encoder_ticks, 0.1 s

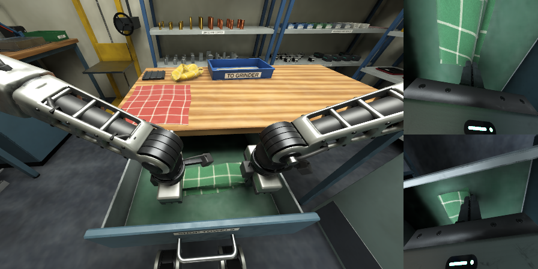R joints 111 44 -126 137 -105 65 2, 317 -159 730, 15 0 -99, -99 -2 -15, 2. L joints 106 21 -116 130 80 -67 20, 306 58 732, 15 0 -99, -99 -2 -15, 2. Torso joints 237. Base. Head -3 43. Camera 123 -4 1116, 73 -4 -68, -5 -100 0
3310,2553,614,3609,859,2788,2073,2,3254,2291,723,3527,2958,1280,2274,2,237,0,0,2048,2016,2537

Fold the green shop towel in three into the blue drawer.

3310,2553,614,3609,859,2788,2073,12,3255,2290,722,3531,2950,1279,2282,12,237,0,0,2048,2017,2537
